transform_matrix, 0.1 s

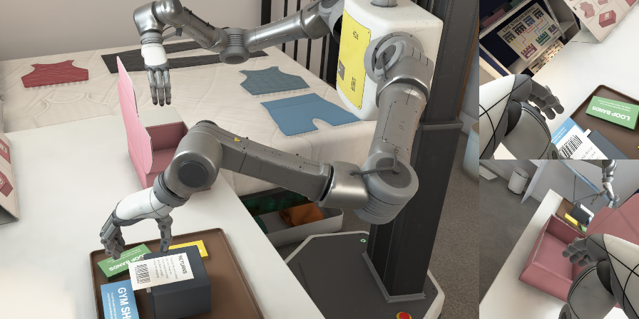R 635 -149 919, 0 9 -100, -7 99 9, 104, tips 7 -23 126, 25 126 126, 7 126 128, -11 126 123. L 690 536 919, 0 -9 -100, -99 16 -1, 66, tips 12 -10 134, 25 -92 135, 7 -92 135, -12 -93 131. Base. Camera 632 1354 1578, -13 -85 -51, -99 14 1
right matrix: -0.997 -0.071 -0.003 0.635 -0.071 0.994 0.089 -0.149 -0.003 0.089 -0.996 0.919; gripper: 0.104; thumb: 0.007 -0.023 0.126; index: 0.025 0.126 0.126; middle: 0.007 0.126 0.128; ring: -0.011 0.126 0.123
left matrix: -0.162 -0.987 0.001 0.690 -0.983 0.162 -0.086 0.536 0.085 -0.015 -0.996 0.919; gripper: 0.066; thumb: 0.012 -0.010 0.134; index: 0.025 -0.092 0.135; middle: 0.007 -0.092 0.135; ring: -0.012 -0.093 0.131
base: 0.000 0.000 0.000

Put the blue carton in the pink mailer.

right matrix: -0.997 -0.071 -0.003 0.634 -0.071 0.993 0.090 -0.149 -0.003 0.090 -0.996 0.919; thumb: 0.008 -0.023 0.126
left matrix: -0.015 -1.000 0.012 0.708 -0.996 0.014 -0.086 0.583 0.086 -0.013 -0.996 0.916; gripper: 0.071; thumb: 0.011 -0.006 0.134; index: 0.025 -0.096 0.135; middle: 0.007 -0.096 0.135; ring: -0.012 -0.097 0.131
